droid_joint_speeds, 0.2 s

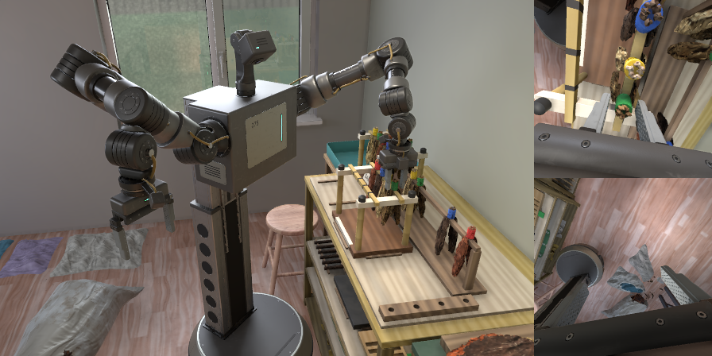R joints 15 136 -22 112 -69 40 104, 270 -599 404, 0 0 -100, 0 -100 0, 110. L joints 121 24 -123 110 -63 20 127, 504 200 252, 0 0 -100, 71 70 0, 39. Torso joints 767. Camera 940 -1033 931, -55 70 -46, 79 61 -3

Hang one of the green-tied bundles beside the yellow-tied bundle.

[0.01, 0.00, -0.01, 0.01, 0.00, 0.00, 0.00, 0.00, 0.01, 0.01, 0.00, 0.02, 0.00, 0.00, 0.01, 0.60, 0.000]
